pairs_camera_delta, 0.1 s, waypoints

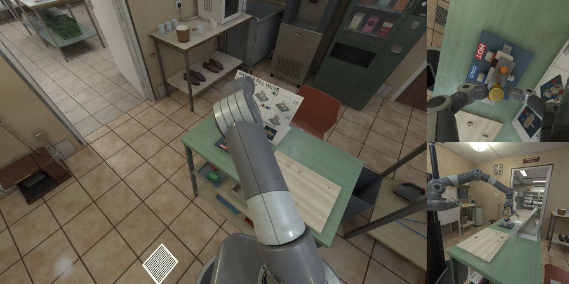R 129 -60 1020, 0 62 78, 34 -74 58, 30, tips 0 -28 158, 30 125 157, 0 26 160, -30 122 160. Base. Camera 878, 0 -63 -78

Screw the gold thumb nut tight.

position x=+0 y=+0 z=+0 rotation rx=+0.0 ry=-9.5 rz=-11.8 grip=+1 thumb thumb_x=+0 thumb_y=+0 thumb_z=+0 index index_x=+0 index_y=+0 index_z=+1 middle middle_x=+0 middle_y=+0 middle_z=+0 ring ring_x=+0 ring_y=+3 ring_z=-3 | base forward=+0 left=+0 turn_left=+0.0
